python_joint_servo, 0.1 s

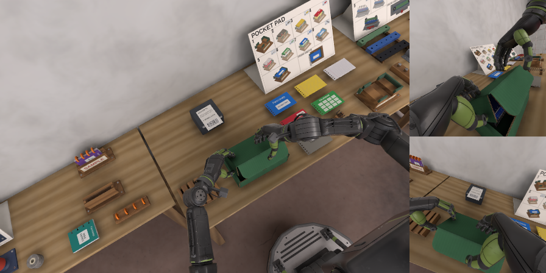R joints 65 14 -58 103 45 -93 81, 492 51 180, -12 38 -92, 99 -5 -15, 66, tips 15 7 124, 21 87 125, 4 87 125, -12 87 122, -27 87 109. L joints 36 49 -35 91 106 -47 -20, 528 170 116, -1 -63 -78, -79 48 -38, 45, tips 16 -17 124, 21 -77 126, 4 -77 125, -13 -77 122, -28 -79 110. Torso joints 421. Base. Camera 187 324 1070, 46 -12 -88, -49 -86 -15
right.servo_j([1.138, 0.251, -1.010, 1.794, 0.777, -1.625, 1.416])
right.gripper.move(0.066)
right.move_thumb(0.015, 0.007, 0.124)
right.move_index(0.021, 0.087, 0.125)
right.move_middle(0.004, 0.087, 0.125)
right.move_ring(-0.012, 0.087, 0.122)
right.move_little(-0.027, 0.087, 0.109)
left.servo_j([0.628, 0.858, -0.619, 1.593, 1.847, -0.818, -0.353])
left.gripper.move(0.045)
left.move_thumb(0.016, -0.017, 0.124)
left.move_index(0.021, -0.077, 0.126)
left.move_middle(0.004, -0.077, 0.125)
left.move_ring(-0.013, -0.077, 0.122)
left.move_little(-0.028, -0.079, 0.110)
torso.move(0.421)
base.move(0.000, 0.000, 0.000)

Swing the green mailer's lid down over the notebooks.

right.servo_j([1.114, 0.239, -1.029, 1.775, 0.750, -1.598, 1.415])
right.gripper.move(0.065)
right.move_middle(0.004, 0.088, 0.125)
right.move_ring(-0.012, 0.088, 0.122)
left.servo_j([0.629, 0.858, -0.619, 1.591, 1.847, -0.820, -0.353])
left.gripper.move(0.042)
left.move_index(0.021, -0.075, 0.125)
left.move_middle(0.004, -0.074, 0.125)
left.move_ring(-0.013, -0.077, 0.121)
left.move_little(-0.027, -0.079, 0.110)
